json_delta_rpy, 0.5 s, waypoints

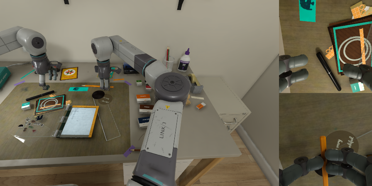R 749 -148 61, 0 0 -100, -100 9 0, 2, tips 0 -11 129, 12 7 130, -12 7 130. L 759 142 79, 1 6 -100, -100 0 -1, 49, tips 0 33 130, 12 -33 131, -12 -32 131. Camera 167 -253 574, 72 -10 -69, -7 -100 6

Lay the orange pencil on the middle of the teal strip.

{"right": {"position": {"x": 35.3, "y": 92.4, "z": -13.2}, "rotation": {"roll": 0.1, "pitch": -0.2, "yaw": 0.0}, "grip": 0.00, "thumb": {"thumb_x": 0.0, "thumb_y": 1.3, "thumb_z": -0.5}, "index": {"index_x": 0.0, "index_y": -0.6, "index_z": -0.2}, "middle": {"middle_x": 0.0, "middle_y": -0.7, "middle_z": -0.2}}, "left": {"position": {"x": -29.3, "y": 53.6, "z": 11.9}, "rotation": {"roll": -0.1, "pitch": 0.6, "yaw": 0.1}, "thumb": {"thumb_x": 0.0, "thumb_y": 0.6, "thumb_z": 0.0}, "index": {"index_x": 0.0, "index_y": -0.3, "index_z": 0.1}, "middle": {"middle_x": 0.0, "middle_y": 0.0, "middle_z": 0.3}}}
